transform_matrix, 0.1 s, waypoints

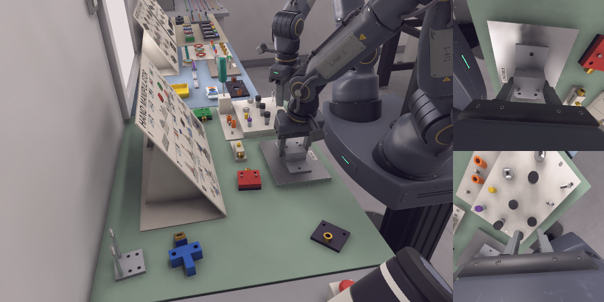R 293 -163 866, 0 0 -100, -70 -71 0, 35. L 327 48 821, 0 -26 -97, 100 0 0, 56. Base. Camera 587 753 1323, -10 -82 -56, -99 14 -4
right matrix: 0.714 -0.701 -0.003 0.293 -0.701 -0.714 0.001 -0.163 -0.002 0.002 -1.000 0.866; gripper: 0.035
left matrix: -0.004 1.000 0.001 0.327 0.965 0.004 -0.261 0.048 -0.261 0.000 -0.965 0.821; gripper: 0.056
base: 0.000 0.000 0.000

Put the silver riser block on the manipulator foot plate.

right matrix: 0.704 -0.710 -0.002 0.294 -0.710 -0.704 0.001 -0.162 -0.002 0.001 -1.000 0.866
left matrix: -0.011 1.000 -0.001 0.327 0.966 0.010 -0.258 0.048 -0.258 -0.004 -0.966 0.819; gripper: 0.064
base: 0.001 0.000 0.000
